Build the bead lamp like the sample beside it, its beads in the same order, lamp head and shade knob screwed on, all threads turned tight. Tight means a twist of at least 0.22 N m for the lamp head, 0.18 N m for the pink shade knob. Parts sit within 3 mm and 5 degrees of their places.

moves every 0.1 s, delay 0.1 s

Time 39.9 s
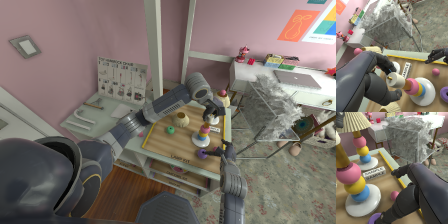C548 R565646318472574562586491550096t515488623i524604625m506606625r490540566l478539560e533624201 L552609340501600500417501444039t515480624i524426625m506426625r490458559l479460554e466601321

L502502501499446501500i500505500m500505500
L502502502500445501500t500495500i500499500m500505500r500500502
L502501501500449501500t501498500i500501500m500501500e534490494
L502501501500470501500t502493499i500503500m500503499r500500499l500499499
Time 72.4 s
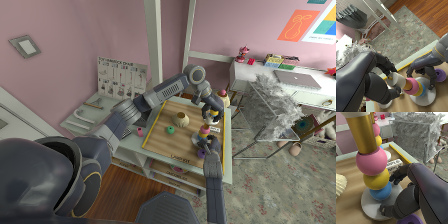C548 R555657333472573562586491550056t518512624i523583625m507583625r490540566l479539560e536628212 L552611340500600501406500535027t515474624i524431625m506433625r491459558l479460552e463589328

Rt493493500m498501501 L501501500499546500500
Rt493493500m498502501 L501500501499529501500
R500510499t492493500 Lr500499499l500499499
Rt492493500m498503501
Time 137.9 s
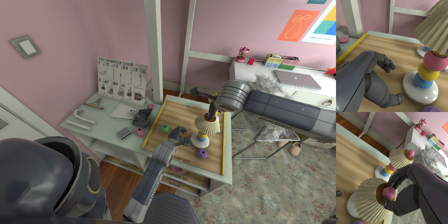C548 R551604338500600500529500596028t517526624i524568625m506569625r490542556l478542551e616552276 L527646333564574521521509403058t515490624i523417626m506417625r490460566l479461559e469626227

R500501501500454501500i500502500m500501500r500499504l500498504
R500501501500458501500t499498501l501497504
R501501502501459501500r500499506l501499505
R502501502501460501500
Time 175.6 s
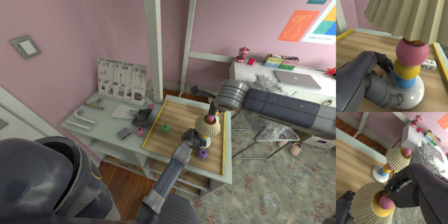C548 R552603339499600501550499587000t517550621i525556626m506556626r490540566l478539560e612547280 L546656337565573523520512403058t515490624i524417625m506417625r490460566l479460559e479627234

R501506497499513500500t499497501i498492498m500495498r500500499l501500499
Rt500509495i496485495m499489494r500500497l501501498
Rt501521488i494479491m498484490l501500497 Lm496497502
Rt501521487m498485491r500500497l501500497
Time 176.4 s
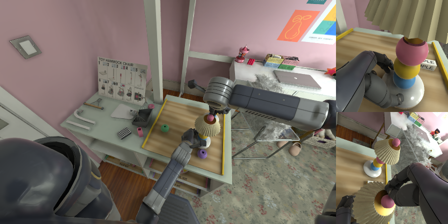C548 R552603339500600501568499573000t518553620i525556627m507549624r490540561l479539555e607547285 L546656337565573522520512403058t515490624i524417625m506417625r490460566l479460559e478627234

R504504503t500510495i495485494m498493496l500500498
R505503504t499508497i494487495m499495497r500501497l500501498
R505503503t500504499i495491497m501496498l500501498
R505502503t500503499r500501498 Lt498501500
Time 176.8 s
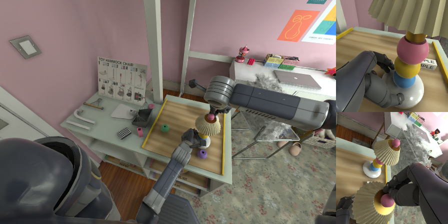C548 R553604340500600501568500573000t516554619i526550626m505549623r490541558l479539553e607547284 L546656336565573522520511403057t516489624i524417625m506416625r490460566l479460559e478627234

R505502504t500501499i497490496m500496498l500501499 Lm497498501
R505502505t500501499i496490496r499501499 Lt497502500
R505501505r499501499l500501499 Lm498499501
R505497505t500501500i497494497m500498499r499501499 Lt496503500
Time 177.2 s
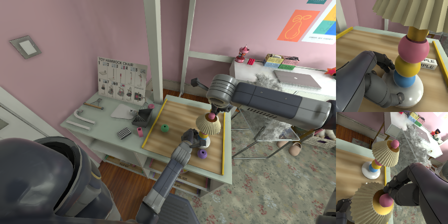C548 R555603341500600500568500573000t516553620i525551626m506548623r490542556l478541551e608548284 L546657336565573521520511403057t517488624i524417625m505415625r490460566l479460559e478627235

R504492504i497493497 Lm498500501
R500489500r500501500 Lt495503500
R496489495e490486505 Lt495504500m498500501
R493490492 Lt494504500
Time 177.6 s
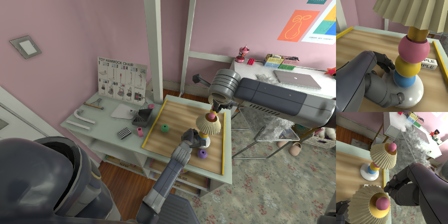C548 R556600342500600501568500573000t516553620i525552626m506548624r489543556l478541551e608546283 L546657337565573521520510403057t517488624i524417625m506416626r490460566l479460559e478627235

R492493490
R495497494t499494503i498496499m501501501r500501499l500501500 Lm499500501
Rt498493502i499497499m500502501r500500501l501500501 Lt493504500
Ri499497499r500499503l501499503
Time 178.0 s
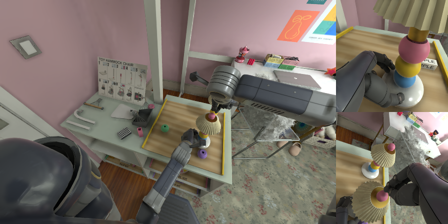C548 R553596338500600501568500573000t516553621i525552626m506548624r490543556l478542551e607543284 L546657337565573521521510403057t517489625i524417625m506416626r490460566l479460559e479627235

Rt497492501i499497499r500498504
R501503501499498500500l501499502 Lt492505499m498500500
R501503501499485500500t497487502i500502501m500507502r500499502l500500502 Lt491505499
R502502502499469500500t497476503i502514502m500518503r500498503l500500502 L501511501
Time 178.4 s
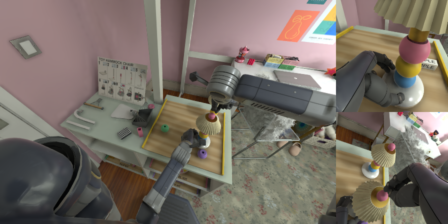C548 R552596338500600500567500574000t516551620i526552626m505548624r490542559l479541553e607543284 L546657337565573521521510403057t517489625i524417625m506416626r490460566l479460559e479627235

R503502501500462500500t497468503i501520502m500526503r500498504l500499505e521502478 L501512500
R502502501500461500500t497473502i500518501r500498504 Lt490505499
R501502501500461500500i500514499m500512500r500500502l501499503 L501513501
R501502502500462500500t500495501i499509498r500500502e515513482 Lt489506499m499501500
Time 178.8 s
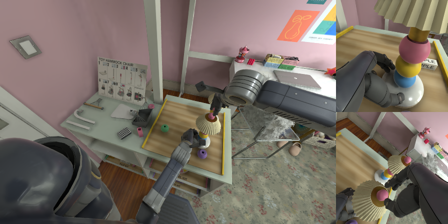C548 R552596338501600499521500598030t513523623i526566629m505571626r490539563l478540558e618546273 L546657337565573521521510403057t517488625i524417625m506416625r490460566l479460559e478627235

R501502502500462500500t501499501i499505497l500500501
R502502502500461500500i499503498l500500501
R502502501500461500500m501500499r500501501 Lt488506499m498501500
R502502502500463500500i499500499e499515503 Lt487506499
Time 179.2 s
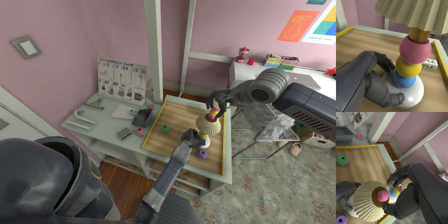C548 R552596338501600500463500593042t513518624i525575627m505575626r490539565l479539559e624556265 L546657337566573521521509403057t517489624i524417625m507416625r490460566l479460559e478627235

R502502502500476500500t501501500m501499499
Rt501501501 Lt486506499
Lt486506498m498501501
R502503501
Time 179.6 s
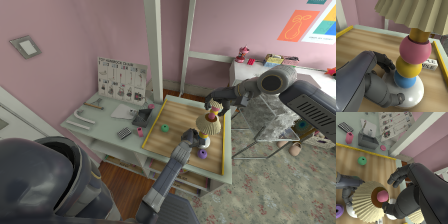C548 R552596338501600500433500574041t514519624i524575626m506575625r490540566l479539560e624561265 L546657337566573521521509403058t517489625i524417625m507417625r490460566l479460559e478627235

R503509501 Lt485506498
R502516502
R502519502500499500500
R502518502 Lt485505498
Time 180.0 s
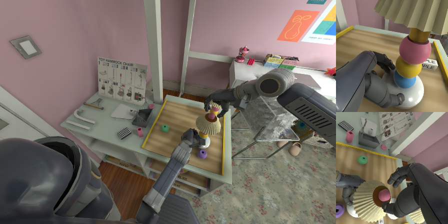C548 R552599338501600500433500574040t514519625i524575626m506574625r490540566l479539560e624563265 L546657337566573521521509403058t517490624i524417625m506417625r490460566l479460559e478627235

R502514502e499499502 Lt484505498
R502510502
R502506501
Lt484505498
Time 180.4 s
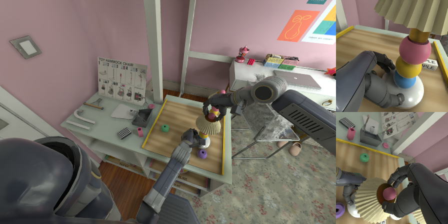C548 R552604338501600501432500573040t514519625i524575626m506574625r490540566l479539560e624566264 L546657337566572521521509403058t516490624i524417625m506417625r490460566l479460559e478627235

Lt483505498
hold
Rt501504500i500496500m500497500
Rt501505500i500495500m500495500
R502501501t500506500i500494500 Lt483505498
R502501501500501500500t500505500i500494500m500495500
